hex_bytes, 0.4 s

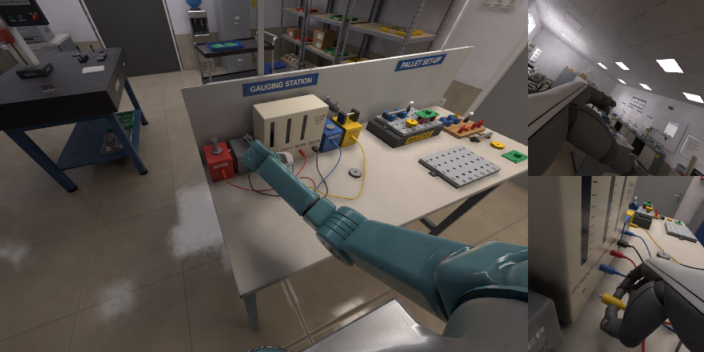R 48 505 549, -16 88 45, 94 0 33, 3, tips 19 33 107, 19 56 107, 7 46 62. L -418 -90 -162, -49 4 87, 82 37 44, 96, tips 15 12 123, 21 -106 124, 4 -106 125. Base. Head -22 45. Camera 544, 0 71 71, 100 0 0

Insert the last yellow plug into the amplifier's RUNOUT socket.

8BD80C86C8407E4797FFF8018467E28097C47D88007F380E800800800800800800000800800800800800800800800800800800800800800
